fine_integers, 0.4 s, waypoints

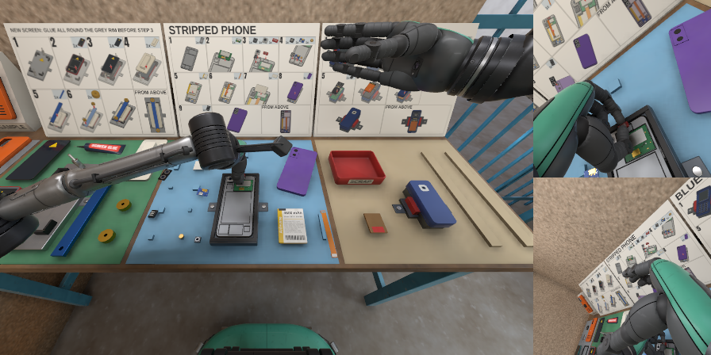R 473 -99 1137, 0 100 -1, 100 0 -10, 96, tips 15 -12 123, 21 106 124, 4 106 125, -13 107 122, -28 104 102. L 493 64 846, 0 0 -100, -100 -3 0, 0, tips 18 -37 106, 19 -55 108, 7 -45 63, -10 -43 56, -22 -42 51. Base. Head 0 38. Camera 174 0 1220, 64 0 -76, 0 -100 0
47277,-9857,113667,-12670,-11465,-11336,9600,1493,-1203,12306,2112,10563,12425,394,10631,12533,-1255,10667,12163,-2812,10436,10223,49302,6442,84634,22501,-21910,-49,0,1769,-3653,10647,1863,-5524,10804,668,-4465,6291,-1026,-4279,5592,-2195,-4170,5107,0,0,0,8,6639

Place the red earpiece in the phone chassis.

47291,-9843,113668,-12668,-11466,-11336,9600,1492,-1200,12307,2112,10562,12425,393,10631,12533,-1256,10666,12164,-2812,10435,10223,49210,6440,84314,22287,-22204,55,0,1857,-4337,10314,1968,-4923,10465,667,-4468,6281,-1060,-4332,5560,-2164,-4186,5121,8,5,-1,14,6638
